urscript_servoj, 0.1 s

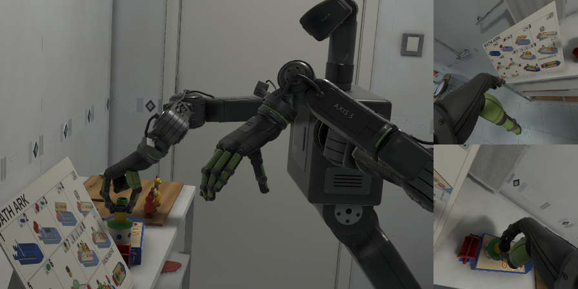R joints 85 3 -87 87 48 -98 99, 513 64 121, 1 2 -100, 95 -30 1, 19, tips 10 27 123, 23 61 125, 5 62 125, -10 43 56, -22 42 51. L joints 98 104 -61 138 86 -94 52, 295 401 268, 0 0 -100, -94 -35 0, 96, tips 15 12 123, 21 -106 124, 4 -106 125, -13 -107 122, -28 -104 102. Torso joints 412. Base. Camera 456 1646 613, -10 -97 -21, -99 8 6
servoj([1.4891, 0.0436, -1.5210, 1.5176, 0.8385, -1.7126, 1.7212]) # right
rq_move(203) # right
set_thumb([0.010, 0.027, 0.123]) # right
set_index([0.023, 0.061, 0.125]) # right
set_middle([0.005, 0.062, 0.125]) # right
set_ring([-0.010, 0.043, 0.056]) # right
set_little([-0.022, 0.042, 0.051]) # right
servoj([1.7024, 1.8066, -1.0581, 2.4080, 1.5025, -1.6454, 0.9071]) # left
rq_move(0) # left
set_thumb([0.015, 0.012, 0.123]) # left
set_index([0.021, -0.106, 0.124]) # left
set_middle([0.004, -0.106, 0.125]) # left
set_ring([-0.013, -0.107, 0.122]) # left
set_little([-0.028, -0.104, 0.102]) # left
set_torso([0.412])
set_base([0.000, 0.000, 0.0000])

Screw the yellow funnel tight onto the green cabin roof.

servoj([1.4917, -0.0291, -1.5479, 1.4191, 0.8805, -1.8169, 1.8898]) # right
rq_move(246) # right
set_thumb([0.024, 0.057, 0.112]) # right
set_index([0.021, 0.047, 0.119]) # right
set_middle([0.005, 0.047, 0.118]) # right
set_ring([-0.011, 0.042, 0.056]) # right
set_little([-0.021, 0.041, 0.052]) # right
servoj([1.7012, 1.8054, -1.0590, 2.4087, 1.5010, -1.6451, 0.9092]) # left
set_base([0.000, 0.000, -0.0002])
